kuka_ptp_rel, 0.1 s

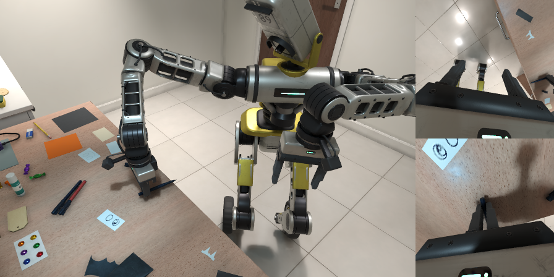R joints -19 114 0 105 108 -65 70, 369 -446 776, 0 0 -100, -82 -57 0, 9. L joints 112 5 -91 69 -67 94 -116, 459 -40 945, -1 -8 -100, -2 -100 8, 81. Torso joints 239. Camera 933 -199 1411, -80 -8 -60, -9 100 -1

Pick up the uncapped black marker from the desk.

R: PTP_REL {A1 1.70, A2 -0.28, A3 1.06, A4 0.79, A5 1.31, A6 -1.02, A7 -1.76}
R: GRIP(0.4)
L: PTP_REL {A1 -2.01, A2 0.69, A3 1.81, A4 1.81, A5 0.33, A6 -3.98, A7 0.07}
L: GRIP(68.4)
